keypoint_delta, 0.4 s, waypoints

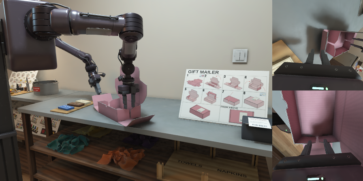R -44 297 1088, 1 100 1, 79 -1 61, 41. L -268 282 1407, 34 81 -48, 47 -59 -66, 22. Base. Camera 378, 0 19 98, 100 2 0

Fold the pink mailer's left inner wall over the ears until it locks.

R501511498494499496501500501 L501553485534466482512509512 B500500500
